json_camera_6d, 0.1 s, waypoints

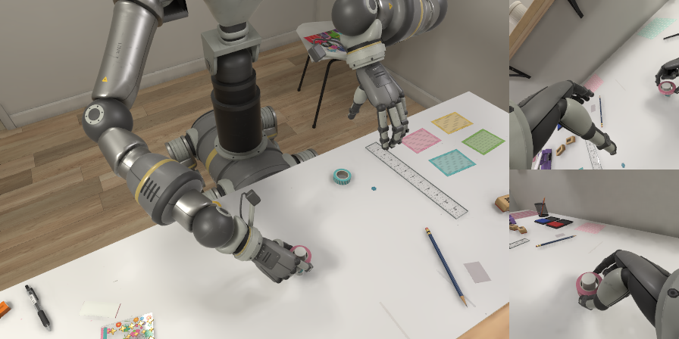R 89 178 727, 52 21 83, 66 51 -55, 27, tips 14 12 104, 12 65 105, 5 38 53, -9 36 47, -18 35 43. L 210 -75 660, 6 70 71, -47 -61 64, 81, tips 13 10 103, 18 -89 104, 3 -90 105, -11 -90 102, -24 -88 86. Camera 711, -6 -70 -71
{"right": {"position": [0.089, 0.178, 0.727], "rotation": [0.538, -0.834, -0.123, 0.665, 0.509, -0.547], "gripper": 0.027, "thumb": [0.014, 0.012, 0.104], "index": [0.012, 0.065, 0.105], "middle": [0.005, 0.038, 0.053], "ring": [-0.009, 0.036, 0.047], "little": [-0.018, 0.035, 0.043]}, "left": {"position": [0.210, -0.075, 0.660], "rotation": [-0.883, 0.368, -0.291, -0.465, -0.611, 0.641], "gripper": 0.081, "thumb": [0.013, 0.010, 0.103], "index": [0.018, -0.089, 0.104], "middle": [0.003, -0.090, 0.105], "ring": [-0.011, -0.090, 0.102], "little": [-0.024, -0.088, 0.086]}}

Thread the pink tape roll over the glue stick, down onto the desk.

{"right": {"position": [0.089, 0.187, 0.737], "rotation": [0.538, -0.834, -0.122, 0.665, 0.509, -0.547], "gripper": 0.011, "thumb": [0.014, 0.018, 0.103], "index": [0.013, 0.058, 0.105], "middle": [0.005, 0.038, 0.054], "ring": [-0.009, 0.036, 0.048], "little": [-0.017, 0.035, 0.044]}, "left": {"position": [0.210, -0.075, 0.660], "rotation": [-0.883, 0.368, -0.291, -0.465, -0.611, 0.641], "gripper": 0.081, "thumb": [0.013, 0.010, 0.103], "index": [0.018, -0.089, 0.104], "middle": [0.003, -0.090, 0.105], "ring": [-0.011, -0.090, 0.102], "little": [-0.024, -0.088, 0.086]}}
